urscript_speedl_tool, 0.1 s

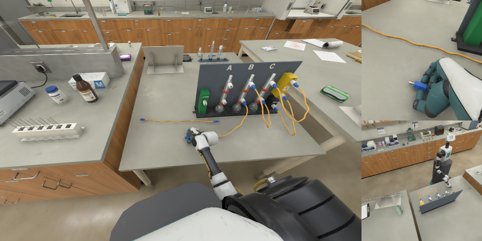R 47 712 438, -49 87 -1, -2 0 100, 7, tips 18 29 106, 18 60 108, 6 43 74, -10 40 66, -21 39 59. Base. Head -19 49. Camera 708, 0 77 64, 100 -1 0

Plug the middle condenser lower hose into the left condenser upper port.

speedl(in_tool([0.000, 0.000, 0.000, 0.00, 0.00, 0.00]), a=5)
rq_move(255)
set_thumb([0.010, 0.067, -0.042])
set_index([0.013, -0.063, -0.043])
set_middle([0.000, 0.000, -0.010])
set_ring([0.000, -0.005, -0.010])
set_little([0.005, 0.000, -0.011])
set_base([0.000, 0.000, 0.00])
set_head([0.00, 0.00])
